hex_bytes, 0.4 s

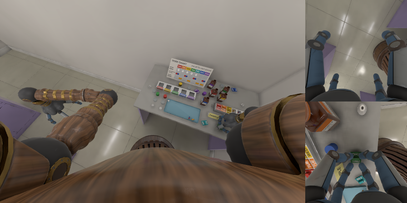R 547 809 185, 0 100 -1, -95 0 -30, 31, tips 0 -25 179, 26 0 179, 0 26 179, -26 0 179. L -682 774 288, 0 100 0, 67 0 74, 195, tips 0 110 179, 110 0 179, 0 -110 179, -110 0 179. Camera 846, 0 90 45, 100 0 0

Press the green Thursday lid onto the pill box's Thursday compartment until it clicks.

80080487D800800800E3F8008438027AA7FE7F68087B7800842801800800801800800800800000800800800800800800800800800800800800
